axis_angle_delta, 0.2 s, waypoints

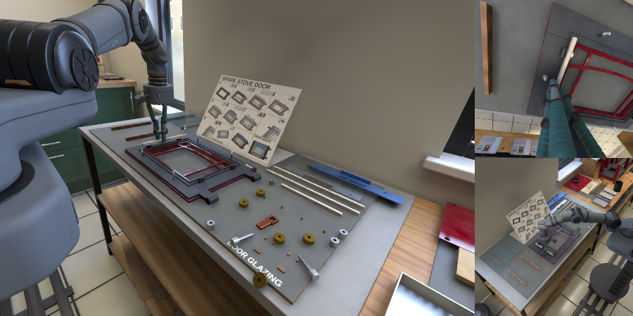R 539 444 56, -1 0 -100, 86 -51 0, 14. Base. Camera 125 -335 385, 67 61 -43, 70 -72 7

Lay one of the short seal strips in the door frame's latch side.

position: -0.1 -0.1 -0.4; gripper: 0.0
base: 0.0 0.0 0.0
